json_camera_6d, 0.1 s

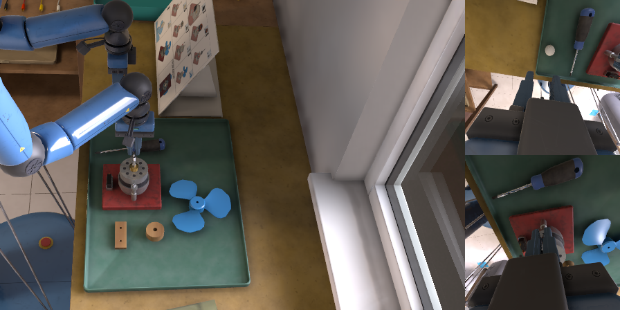R -257 -17 1646, -14 62 77, 98 1 18, 8. L -307 -196 1695, -13 63 77, 10 78 -62, 31. Base. Camera 1399, 13 -62 -77
{"right": {"position": [-0.257, -0.017, 1.646], "rotation": [-0.103, -0.784, 0.613, 0.984, 0.008, 0.176], "gripper": 0.008}, "left": {"position": [-0.307, -0.196, 1.695], "rotation": [0.986, 0.005, 0.165, 0.099, 0.779, -0.619], "gripper": 0.031}, "base": [0.000, 0.000, 0.000]}

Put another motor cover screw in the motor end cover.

{"right": {"position": [-0.258, -0.014, 1.650], "rotation": [-0.103, -0.784, 0.613, 0.985, 0.008, 0.175], "gripper": 0.006}, "left": {"position": [-0.307, -0.196, 1.694], "rotation": [0.986, 0.005, 0.165, 0.099, 0.779, -0.619], "gripper": 0.031}, "base": [0.000, 0.000, 0.000]}
